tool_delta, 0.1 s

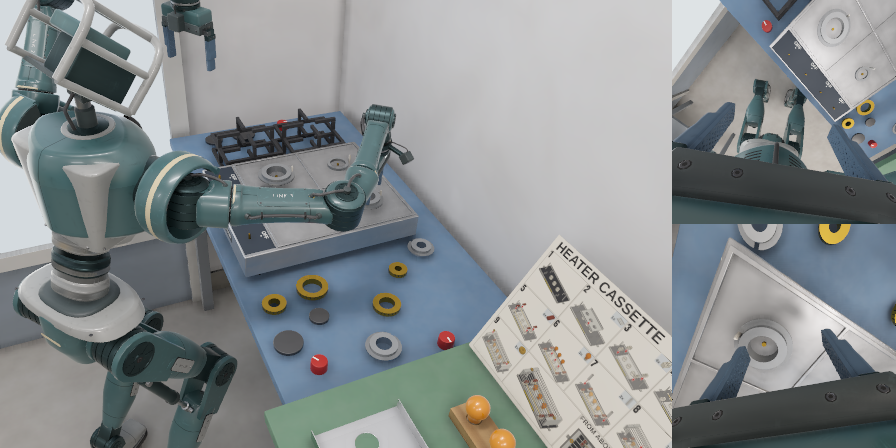R 143 910 1287, 0 100 1, -36 1 -93, 85. L -305 604 1351, 0 100 0, 85 0 -53, 110. Base. Camera 1066, 3 62 78, 100 -6 0

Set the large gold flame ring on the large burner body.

R531555506499500500500 L500500500 B500500500
